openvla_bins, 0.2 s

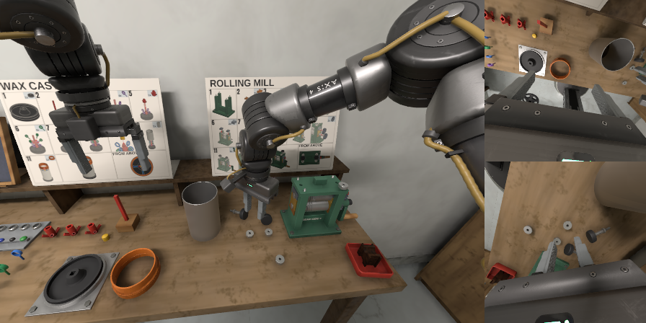R 34 139 514, 1 86 52, -77 -32 55, 34. L -268 8 382, 0 85 52, 100 -5 8, 110. Base. Camera 498, 0 -85 -52

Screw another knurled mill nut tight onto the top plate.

123 149 140 128 97 110 80 128 128 128 128 128 128 255 128 128 128
